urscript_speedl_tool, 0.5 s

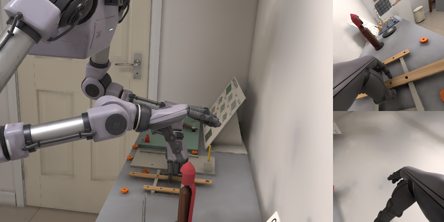R 92 344 835, 71 71 0, 65 -64 41, 96, tips 15 -12 123, 26 105 124, 5 106 125, -16 106 122, -40 102 103. L 56 667 1247, -1 100 -1, -14 1 99, 17, tips 15 -24 124, 22 -69 125, 5 -43 74, -11 -40 66, -27 -38 60. Base. Camera 690, 2 31 95, 100 -6 0

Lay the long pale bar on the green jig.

speedl(in_tool([0.000, 0.000, 0.000, 0.00, 0.00, 0.00]), a=5) # right
rq_move(0) # right
set_thumb([0.000, 0.000, 0.000]) # right
set_index([0.000, 0.000, 0.000]) # right
set_middle([0.000, 0.000, 0.000]) # right
set_ring([0.000, 0.000, 0.000]) # right
set_little([0.000, 0.000, 0.000]) # right
speedl(in_tool([0.000, 0.000, 0.000, 0.00, 0.00, 0.00]), a=5) # left
rq_move(241) # left
set_thumb([0.000, -0.014, 0.000]) # left
set_index([0.000, 0.017, 0.000]) # left
set_middle([0.000, 0.000, 0.000]) # left
set_ring([0.000, 0.000, 0.000]) # left
set_little([0.000, 0.000, 0.000]) # left
set_base([0.000, 0.000, 0.000])
